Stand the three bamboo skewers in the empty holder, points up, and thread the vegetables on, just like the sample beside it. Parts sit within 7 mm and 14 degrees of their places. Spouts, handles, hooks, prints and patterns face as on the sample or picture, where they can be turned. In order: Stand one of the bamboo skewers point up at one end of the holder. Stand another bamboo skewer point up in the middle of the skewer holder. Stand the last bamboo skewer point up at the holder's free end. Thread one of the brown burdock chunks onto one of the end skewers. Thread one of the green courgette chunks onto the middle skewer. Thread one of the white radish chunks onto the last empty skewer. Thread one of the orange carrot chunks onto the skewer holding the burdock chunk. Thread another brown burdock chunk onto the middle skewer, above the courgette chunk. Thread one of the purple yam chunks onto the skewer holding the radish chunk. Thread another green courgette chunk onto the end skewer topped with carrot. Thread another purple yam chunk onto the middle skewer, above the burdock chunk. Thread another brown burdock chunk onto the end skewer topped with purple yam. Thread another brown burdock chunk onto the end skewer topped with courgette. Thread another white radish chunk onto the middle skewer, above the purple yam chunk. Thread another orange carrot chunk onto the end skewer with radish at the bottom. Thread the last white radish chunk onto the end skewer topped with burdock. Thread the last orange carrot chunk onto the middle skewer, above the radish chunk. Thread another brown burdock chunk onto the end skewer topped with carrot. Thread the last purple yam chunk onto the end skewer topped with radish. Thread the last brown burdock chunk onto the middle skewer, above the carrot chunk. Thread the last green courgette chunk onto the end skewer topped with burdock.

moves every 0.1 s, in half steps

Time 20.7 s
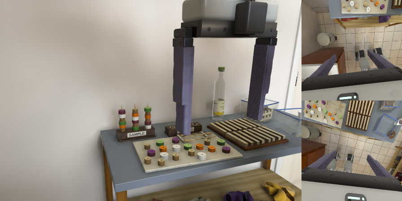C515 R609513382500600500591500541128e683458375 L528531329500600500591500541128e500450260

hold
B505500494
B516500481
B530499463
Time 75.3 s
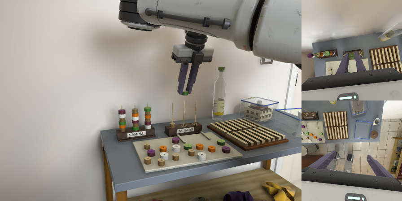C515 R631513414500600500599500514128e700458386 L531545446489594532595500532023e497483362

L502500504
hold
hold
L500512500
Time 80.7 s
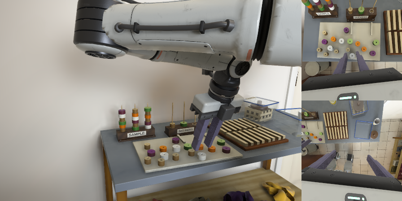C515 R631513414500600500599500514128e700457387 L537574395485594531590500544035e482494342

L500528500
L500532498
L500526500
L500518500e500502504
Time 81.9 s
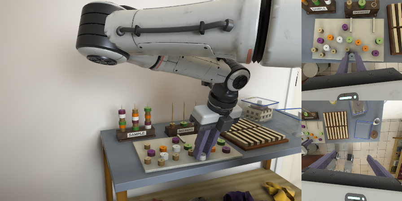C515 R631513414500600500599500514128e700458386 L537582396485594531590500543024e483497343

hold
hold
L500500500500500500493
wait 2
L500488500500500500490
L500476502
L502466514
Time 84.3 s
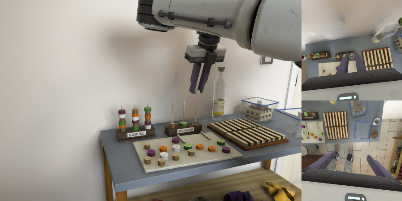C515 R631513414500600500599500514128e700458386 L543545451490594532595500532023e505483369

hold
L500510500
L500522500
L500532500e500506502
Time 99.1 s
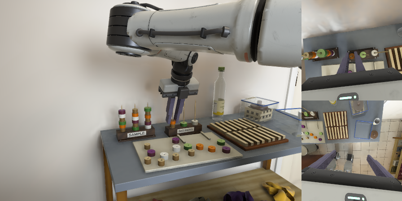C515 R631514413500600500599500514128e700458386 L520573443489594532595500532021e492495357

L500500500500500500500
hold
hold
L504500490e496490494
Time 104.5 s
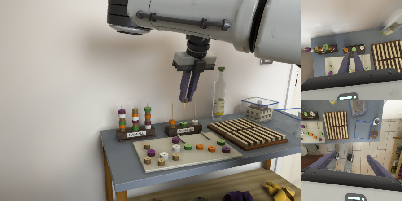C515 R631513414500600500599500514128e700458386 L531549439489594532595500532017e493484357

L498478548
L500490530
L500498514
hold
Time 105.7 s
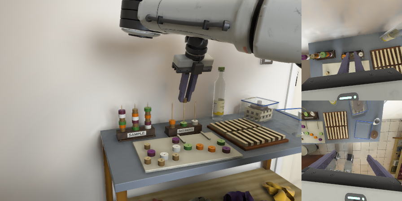C515 R631513413500600500599500514128e700458386 L532553447488593534595500532017e497486362

L500560496
L498578496
L498580496
L498576494
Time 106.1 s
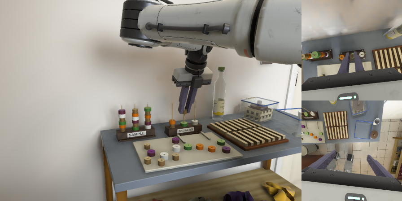C515 R631513413500600500599500514128e700458386 L532565447488593534595500532017e497491363

L498566494496500500500
L498556494494500498500
L498546494
L498538494e504506504
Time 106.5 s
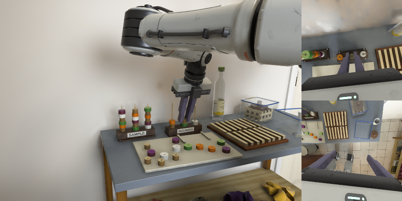C515 R631513413500600500599500514128e700458386 L532573447489594533595500532018e498495364

L498528494496500500500e504500504
Le502506502
hold
hold
L498512496498500500500
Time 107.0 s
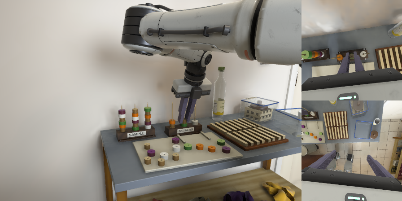C515 R631513413500600500599500514128e700458386 L532573447489594533595500532017e498495364

L500502498498500500511
L500500500
L500500500500500500500
hold
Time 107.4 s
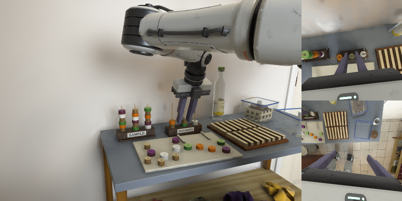C515 R631513414500600500599500514128e700458386 L532574447489594533595500532028e498495364

L500500498
L502498488
L506498474
L504498460
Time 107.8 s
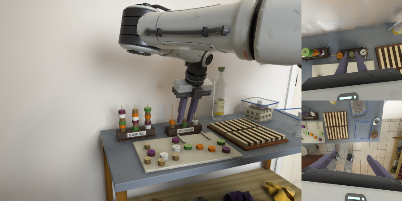C515 R631513414500600500599500514128e700458386 L532573444489594533595500532028e496494362

L494498446500500500506
L470500432
L448502422
L434502418e446496410
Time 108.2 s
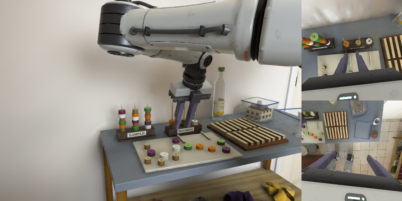C515 R631513414500600500599500514128e700458386 L526573430489594533595500532034e487494350

L430502418e452494404
L428502418498500500500
L430504418
L434504424
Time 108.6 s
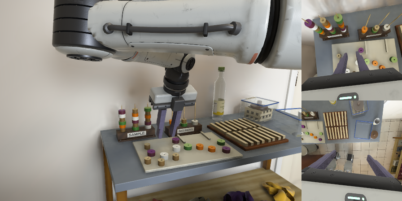C515 R631513414500600500599500514128e700458386 L510574412489594533595500532034e477495328

L442502432498500500500
L458502452
L474502472
L488502488
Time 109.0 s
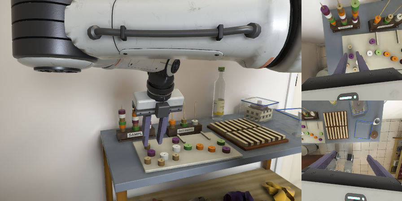C515 R631513413500600500599500514128e700458386 L501574401489594533595500531034e475496313

L496500496
hold
hold
L500508502
L500516502
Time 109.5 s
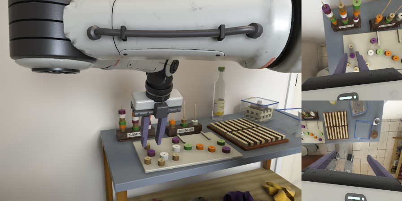C515 R631513414500600500599500514128e700458386 L500574401489594532595500532034e475497313

L500526500
L500532500
L500526500
L500518500
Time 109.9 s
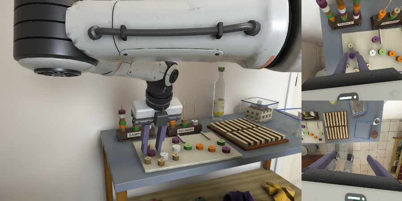C515 R631513414500600500599500514128e700458386 L500580401489594532595500532034e475497314

hold
hold
hold
L500500498500500500484
hold
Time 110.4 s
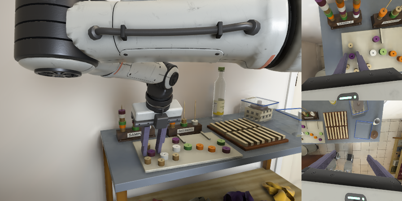C515 R631513414500600500599500514128e700458386 L500581401489594532595500532034e475498314

hold
hold
hold
hold
hold
L500500500500500500493
hold
L500500500500500500504
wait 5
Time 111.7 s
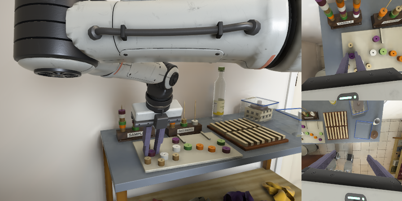C515 R631513414500600500599500514128e700458386 L500581401489594532595500532023e475498314

L500490500500500500490
L502476502
L508466510
L518462522
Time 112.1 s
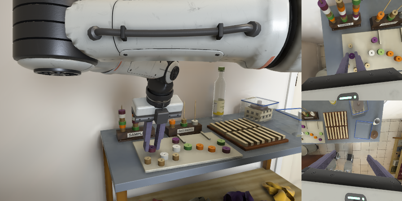C515 R631513413500600500599500514128e700458386 L501577402489594533595500532023e475497314

L534458542
L548454562e512476576
L558452570
L560452574
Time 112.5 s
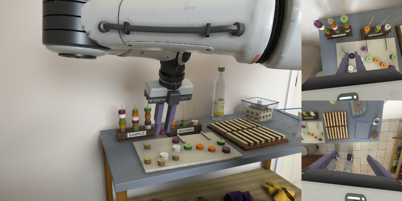C515 R631513414500600500599500514128e700458386 L511567413489594532595500532023e478493329

L562452574
L562452574
L562452574
L560452574
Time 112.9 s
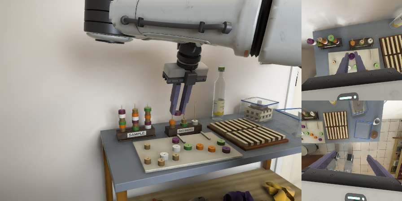C515 R631513414500600500599500514128e700458386 L524557429489594532595500532023e486488348

L560454574e554474574
L560454572e558472568
L554460568e558478560
L546470560
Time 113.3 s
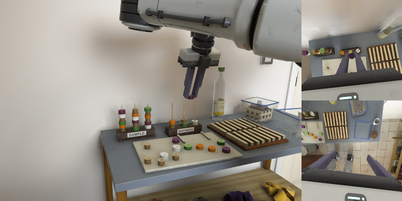C515 R631513414500600500599500514128e700458386 L537547444489594532595500532023e499483363

L534484546
L520496530
L508500514
hold
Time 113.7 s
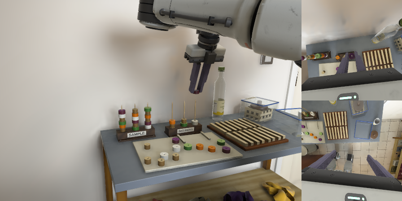C515 R631513414500600500599500514128e700458386 L543545451489594532595500532023e506482369

hold
hold
L500512500
L500522500
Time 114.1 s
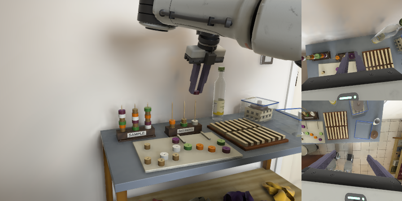C515 R631513413500600500599500514128e700458386 L543547451489594532595500532023e506482369

L498530500
L498532500
L500536500
L500542498
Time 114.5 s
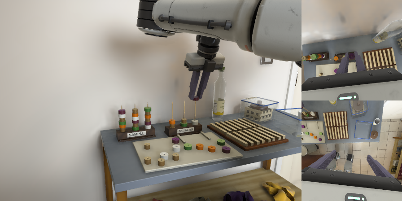C515 R631513413500600500599500514128e700458386 L543552452489594534595500532023e505485369

L500560494e498520502
L498586492e500528504
L498604490e502536506
L496606488492500498490
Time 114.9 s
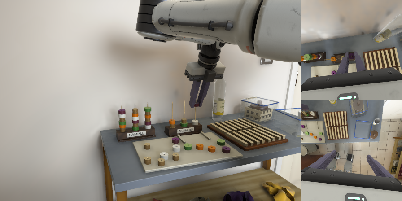C515 R631513413500600500599500514128e700458386 L543561452489593536595499532022e505488369

L496598488490500498490
L496588486490500500490
L496576488490500500500
L496568488490498500500
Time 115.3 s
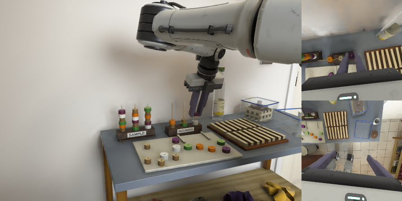C515 R631513413500600500599500514128e700458386 L543569451490593534595499532022e505493370

L496558488
L496548488490500500500
hold
hold
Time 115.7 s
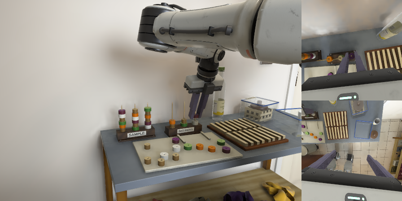C515 R631513413500600500599500514128e700458386 L543571451489594533595499532022e505494370

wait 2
L498522494496500500500
L498506498500500500511
L500502500
hold
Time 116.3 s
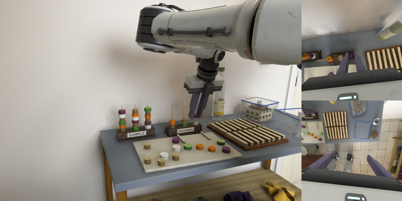C515 R631513414500600500599500514128e700458386 L543571451489593534595499532022e505494370

hold
hold
hold
L500498500
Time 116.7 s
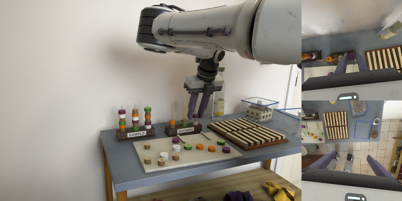C515 R631513414500600500599500514128e700458386 L543571451489594533595499532033e505494370

L500494500498500498500
L500490500496500498500
L498490498490500496500
L500492498482500494500
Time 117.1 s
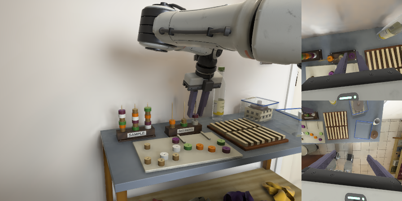C515 R631513413500600500599500514128e700458386 L543569451492596528595499532033e506493371

L500492498476500492500
L502490496470500490500
L502490494470500490500
L502492496474502492500
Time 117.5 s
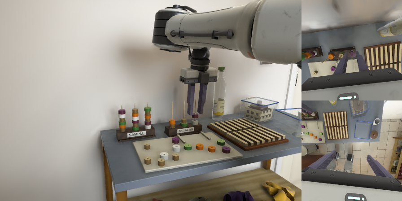C515 R631513414500600500599500514128e700458386 L543567450498600507595499532033e513494376

L500494496482500496500
L500496498490500496500
L500500498496500498500
hold
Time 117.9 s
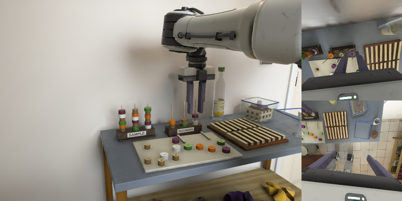C515 R631513414500600500599500514128e700458386 L543566449501600500595499532033e518494378

hold
L500500502500500500476
hold
L500500500
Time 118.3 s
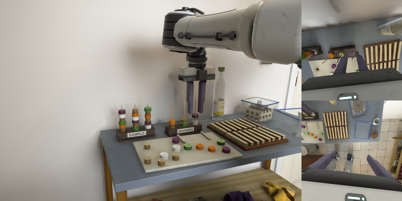C515 R631513414500600500599500514128e700458386 L543566449501600500595499532029e519494379

hold
hold
hold
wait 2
L500512500
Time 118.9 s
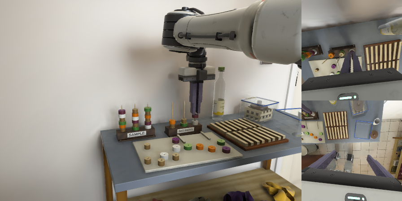C515 R631513414500600500599500514128e700458386 L543566449501600500595499532008e519494378

L500524498
L500534498e504510502
L500546498
L498558496
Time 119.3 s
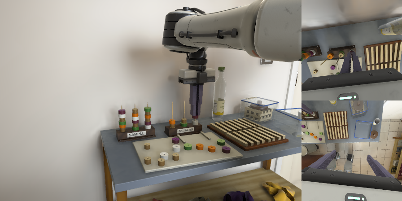C515 R631513413500600500599500514128e700457387 L543569450501600501595499532008e519495379

L498564494
L498556494
hold
hold
hold
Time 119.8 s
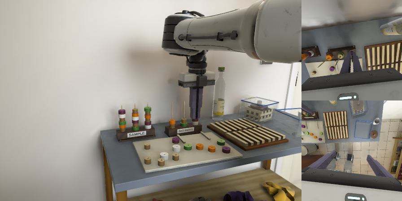C515 R631513413500600500599500514128e700457387 L543571449501600501595499532009e518496378

L498520498498500500507
L500502498500500500500
L504496488
L510496472
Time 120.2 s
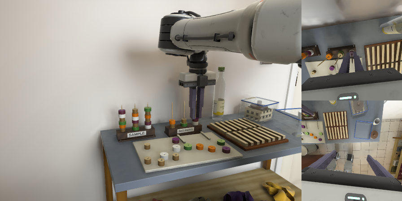C515 R631513414500600500599500514128e700458387 L544571448501600501595499532016e517496378

L520498450504500500500e454486472
L528500432510500502521e438480458
L536506422518500508500
L542512422524500510500
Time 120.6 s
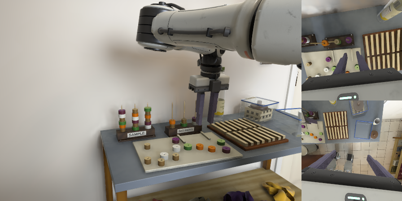C515 R631513413500600500599500514128e700458386 L550572433496599512595499532037e505493370

L546512426528500510500
L542512430528500510500
L534510446522500508500
L522508464512500506500
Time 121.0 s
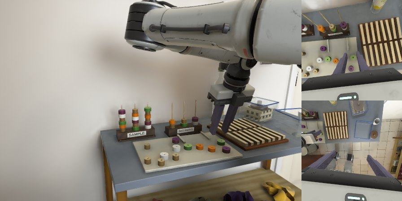C515 R631513413500600500599500514128e700458386 L558574420490594531595499532037e500492365

L512504482506500502500
hold
hold
hold
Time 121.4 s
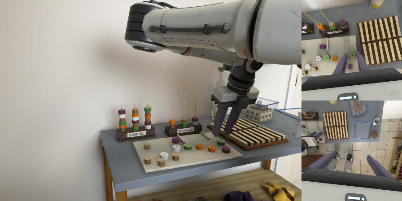C515 R631513414500600500599500514128e700458386 L559574418490594533595499532037e500493365

L500510500498500500500
L500518500
L500528500e506504506
L500532500e506506506
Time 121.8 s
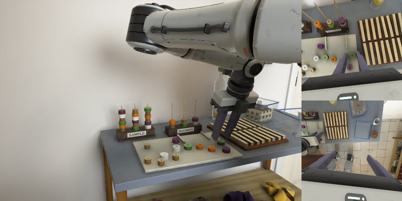C515 R631513414500600500599500514128e700457386 L559578419489594532595500532037e500494366

L500526500500502502500e504512504
L500518500
L500508500500500500500
hold
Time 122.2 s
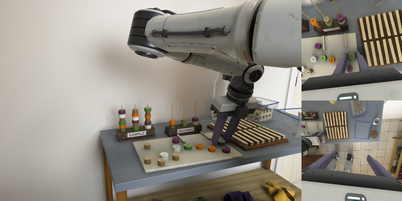C515 R631513414500600500599500514128e700458386 L559582418489594532595500531037e501496367

hold
L500500500500500500484
hold
hold
hold
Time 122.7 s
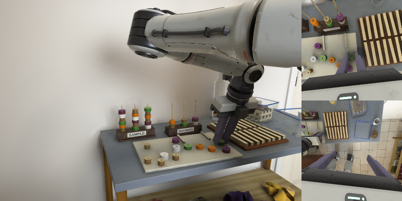C515 R631513414500600500599500514128e700458386 L559582418489594532595500531023e501496367

hold
L500500500500500500496
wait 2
L500490500500500500505
L498478502
L492468506
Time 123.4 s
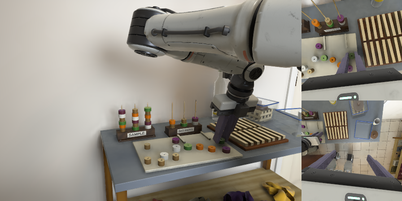C515 R631513414500600500599500514128e700458386 L559579419489594532595500531023e501495366

L484462510
L466454522
L448446534
L436444538e476468470
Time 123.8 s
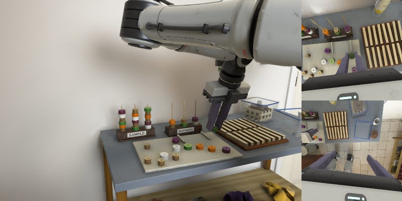C515 R631513414500600500599500514128e700458386 L552569423489594532595500531023e497491362

L432442542e478474472
L432440544e482480476
L430442542e486480478
L430442544
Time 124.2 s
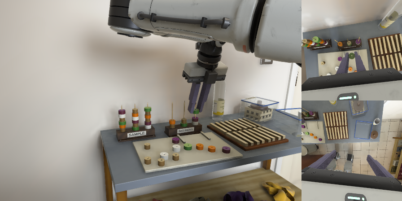C515 R631513414500600500599500514128e700458386 L537557433490594532595500531023e493485357

L432444544
L436452540
L444464534
L458478526
